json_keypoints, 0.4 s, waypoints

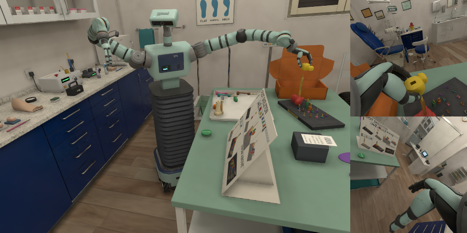R 392 -400 396, 0 0 -100, 100 0 0, 81, tips 13 -10 103, 18 89 104, 3 90 105. L 580 696 267, 50 -10 -86, -20 -98 0, 35, tips 12 -14 104, 17 -61 105, 3 -61 106. Base. Camera 1611 -334 600, -88 19 -44, 25 97 -8
{"right": {"points": [392.0, -400.7, 516.4, 341.6, -400.3, 396.4, 442.2, -400.4, 396.4], "thumb": [12.6, -10.4, 103.3], "index": [17.8, 89.0, 104.3], "middle": [3.4, 89.6, 105.3]}, "left": {"points": [519.9, 708.6, 370.2, 574.1, 669.2, 267.0, 585.1, 722.8, 266.8], "thumb": [12.5, -14.0, 104.5], "index": [17.5, -61.4, 105.2], "middle": [3.1, -61.1, 105.6]}, "base": [0.0, 0.0, 0.000]}

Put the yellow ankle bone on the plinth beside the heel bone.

{"right": {"points": [391.9, -401.1, 516.3, 341.6, -400.5, 396.3, 442.2, -400.5, 396.3], "thumb": [12.6, -10.3, 103.3]}, "left": {"points": [521.9, 703.8, 361.5, 578.9, 670.6, 259.3, 586.9, 709.8, 258.9], "thumb": [15.6, -44.0, 95.4], "index": [16.9, -41.1, 99.2], "middle": [3.7, -49.7, 102.2]}}
